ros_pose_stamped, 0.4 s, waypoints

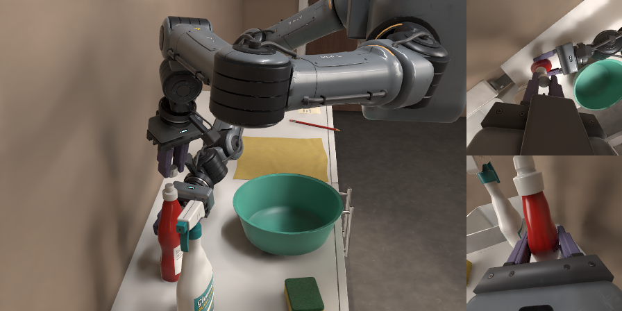R 466 187 115, 25 95 -20, 97 -26 0, 52. L 459 180 265, 17 -17 -97, -71 -71 0, 23. Camera 222 1193 862, 10 -87 -48, -99 -11 -1
right_pose: {position: {x: 0.4658, y: 0.1865, z: 0.1149}, orientation: {x: -0.616, y: -0.472, z: -0.500, w: 0.384}}
right_gripper: {position: 0.0523}
left_pose: {position: {x: 0.4591, y: 0.1803, z: 0.2654}, orientation: {x: 0.917, y: -0.381, z: 0.111, w: 0.045}}
left_gripper: {position: 0.0235}

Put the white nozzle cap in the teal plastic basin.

right_pose: {position: {x: 0.4655, y: 0.1857, z: 0.1154}, orientation: {x: -0.617, y: -0.472, z: -0.500, w: 0.383}}
right_gripper: {position: 0.0778}
left_pose: {position: {x: 0.4060, y: 0.1344, z: 0.2699}, orientation: {x: 0.901, y: -0.418, z: 0.105, w: 0.045}}
left_gripper: {position: 0.0000}
